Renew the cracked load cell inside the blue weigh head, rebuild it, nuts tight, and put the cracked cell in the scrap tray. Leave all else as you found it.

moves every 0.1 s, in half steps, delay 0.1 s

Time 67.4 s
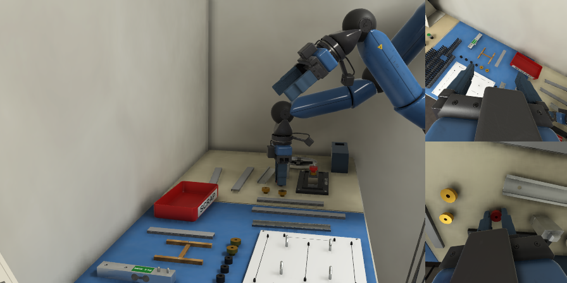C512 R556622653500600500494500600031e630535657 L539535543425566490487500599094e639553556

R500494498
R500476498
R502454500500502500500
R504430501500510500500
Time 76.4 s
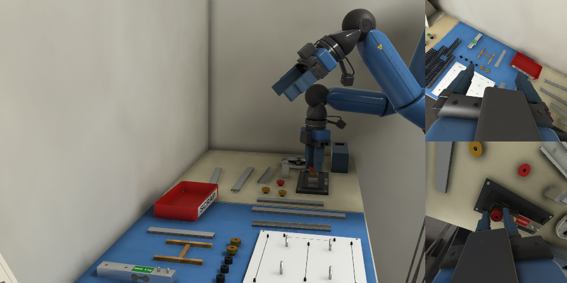C512 R580607643500600500466500594031e659550656 L539535543425566490487500599094e639553556

R500500500500606500500
R500500500500606500500
R500500500500606500500
R502500500500606500500
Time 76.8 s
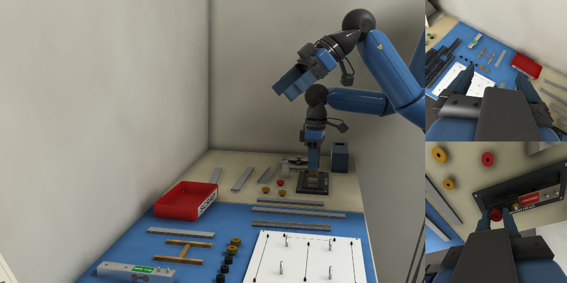C512 R580607643500600500544500590031e659550656 L539535543425566490487500599094e639553556

R502498500500606500500
R500498500500608500500
R500500500500606502500
R500500500500606502500
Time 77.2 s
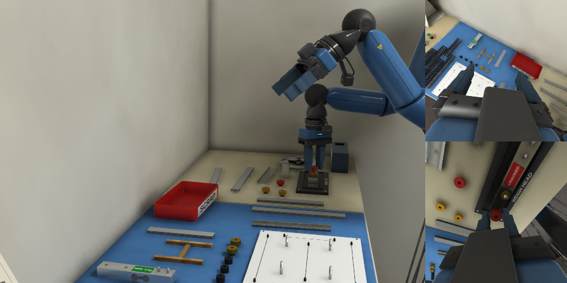C512 R580607643500600500596500530031e659550656 L539535543425566490487500599094e639553556

R500500500500606500500
R500500500500606500500
R500500500500606500500
R500498500500606500500
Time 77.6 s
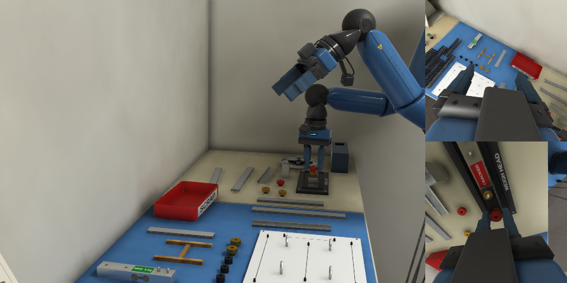C512 R580607643500600500588500452031e659550656 L539535543425566490487500599094e639553556

R500498500500600500500
R500500500500562500500
hold
R502500500500502500500
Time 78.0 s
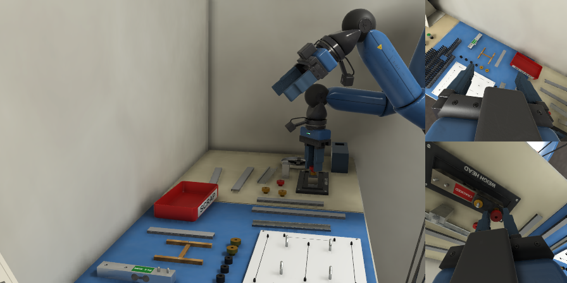C512 R580607643500600500547500412031e659550656 L539535543425566490487500599094e639553556

R502498500500500500469
hold
R500500500
hold
hold
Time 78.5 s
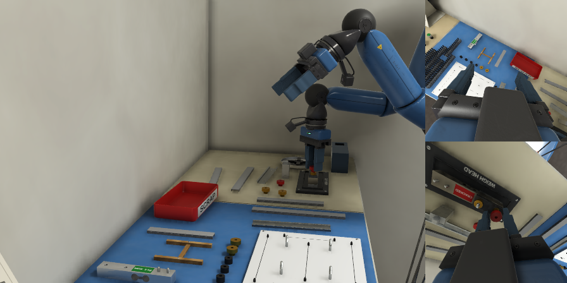C512 R580607643500600500547500412027e659550656 L539535543425566490487500599094e639553556

hold
hold
hold
R500500500500450500500
R500500500500402500500
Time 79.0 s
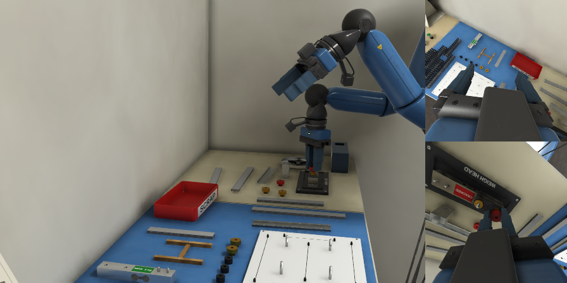C512 R580607643500600500551500414025e659550656 L539535543425566490487500599094e639553556

R500500500500384500500
R500500498500382500500
R500500498500382500500
R500500498500384500500
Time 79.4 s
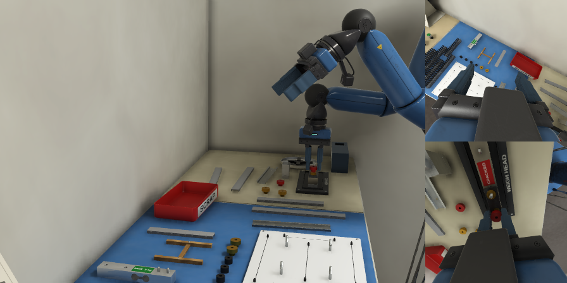C512 R580607643500600500599500484025e659550656 L539535543425566490487500599094e639553556

R500500498500382500500
R500500498500382500500
R500500498500382500500
R502500498500382500500
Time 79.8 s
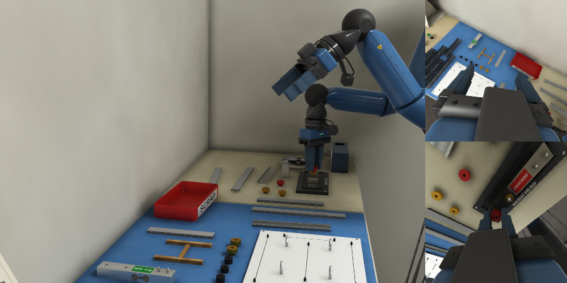C512 R580607643500600500575500567025e659550656 L539535543425566490487500599094e639553556

R502500498500382500500
R502500498500382500500
R502500498500384500500
R502500498500384500500
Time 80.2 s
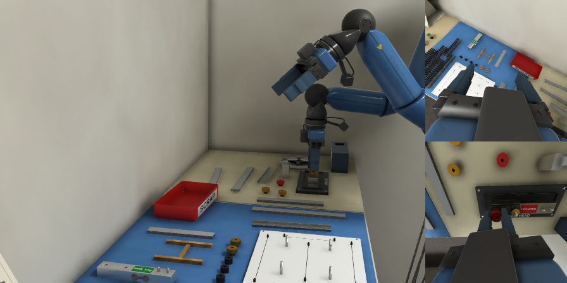C512 R580607643500600500506500600025e659550656 L539535543425566490487500599094e639553556

R502500500500382500500
R502500500500382500500
R502500500500382500500
R502500500500382500500
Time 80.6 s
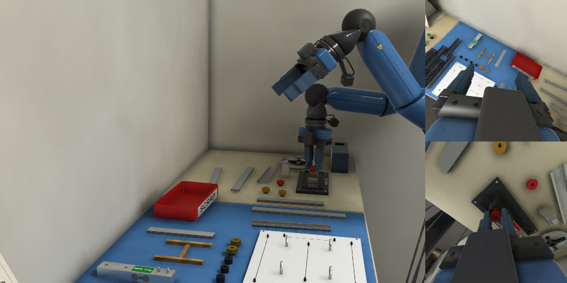C512 R580607643500600500426500568025e659550656 L539535543425566490487500599094e639553556

R502500500500382500500
R502500500500382500500
R502500500500384500500
R500500500500384500500
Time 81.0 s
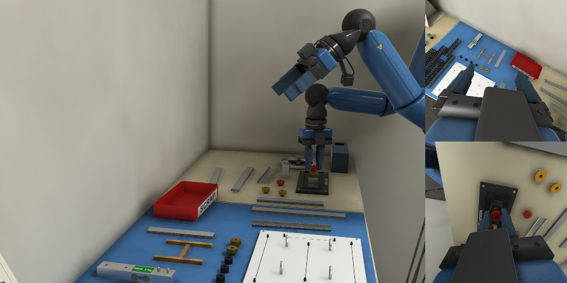C512 R580607643500600500403500474025e659550656 L539535543425566490487500599094e639553556

R500500500500382500500
R500502500500390500510
R500502500500432500507
R500502500500476500500
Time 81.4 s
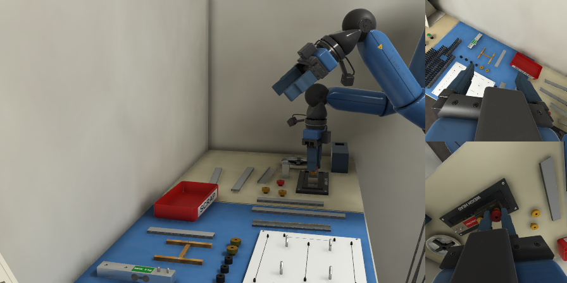C512 R580607643500600500452500412025e659550656 L539535543425566490487500599094e639553556

hold
hold
R500498500
R500498500500508500500
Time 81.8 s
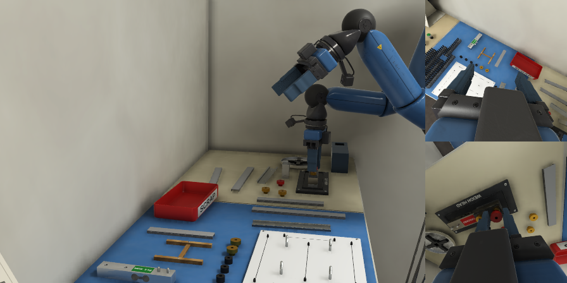C512 R580607643500600500456500410032e659550656 L539535543425566490487500599094e639553556

R500498500500548500500
R500500500500592500500
R500500500500612500500
R500500500500614500500
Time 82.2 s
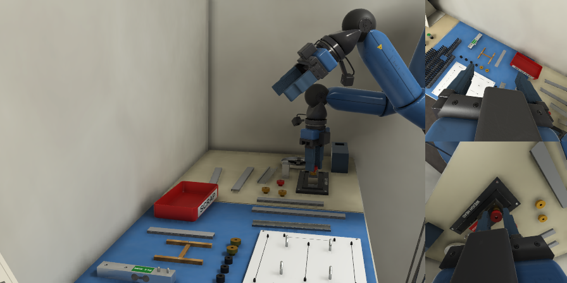C512 R580607643500600500428500431032e659550656 L539535543425566490487500599094e639553556

R500498500502614500500
R500498500502616500500
R500500500500616500500
R500500500500614500500
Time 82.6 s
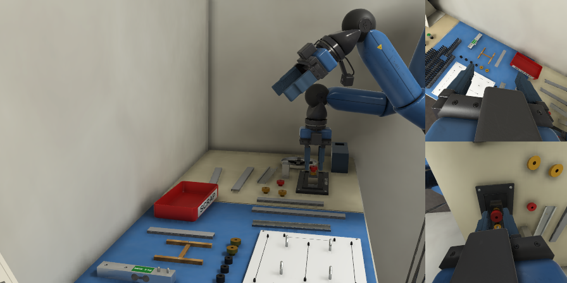C512 R580607643500600500402500522032e659550656 L539535543425566490487500599094e639553556

R500500500500614500500
R500500500500616500500
R502500500500616500500
R502498500500614500500
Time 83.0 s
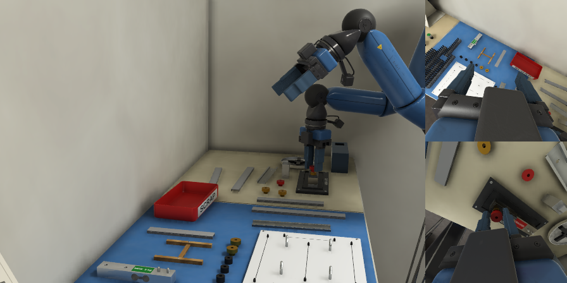C512 R580607643500600500454500589032e659550656 L539535543425566490487500599094e639553556

R500498500500614500500
R500500500500616500500
R500500500500616500500
R500500500500614500500
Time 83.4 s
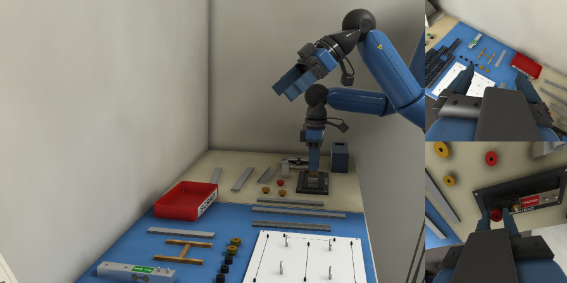C512 R580607643500600500539500592032e659550656 L539535543425566490487500599094e639553556

R500500500500614502500
R500500500500616502500
R502498500500616500500
R500498500500614500500
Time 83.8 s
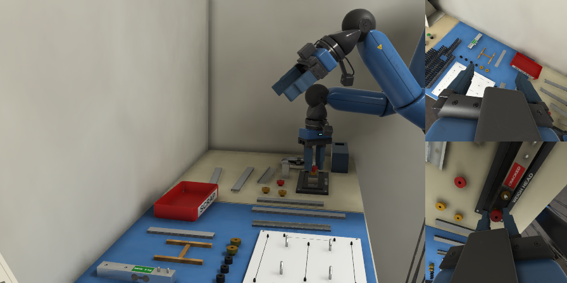C512 R580607643500600500595500530032e659550656 L539535543425566490487500599094e639553556

R500500500500614500500
R500500500500616500500
R500500500500616500500
R500500500500606500469
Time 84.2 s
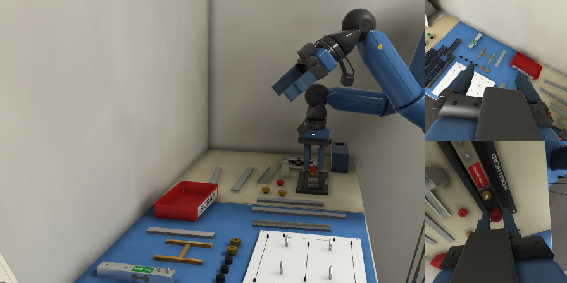C512 R580607643500600500584500446032e659550656 L539535543425566490487500599094e639553556

R500500500500566500500
R500498500500524500500
hold
hold
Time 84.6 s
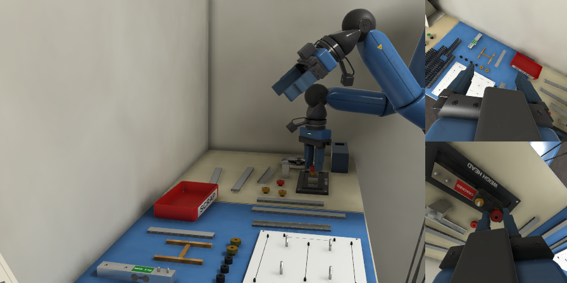C512 R580607643500600500556500417025e659550656 L539535543425566490487500599094e639553556

hold
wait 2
R502500498500450500500
R502500498500402500500
R502500498500384500500
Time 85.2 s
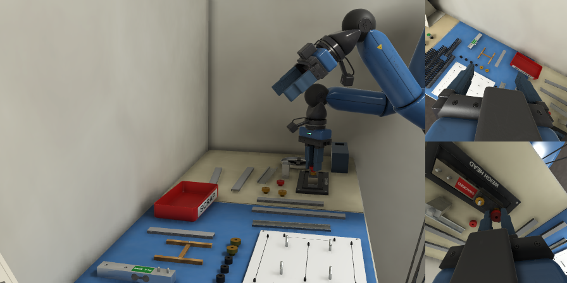C512 R580607643500600500568500426023e659550656 L539535543425566490487500599094e639553556

R502500498500382500500
R502500498500382500500
R502500498500382500500
R502500498500382500500
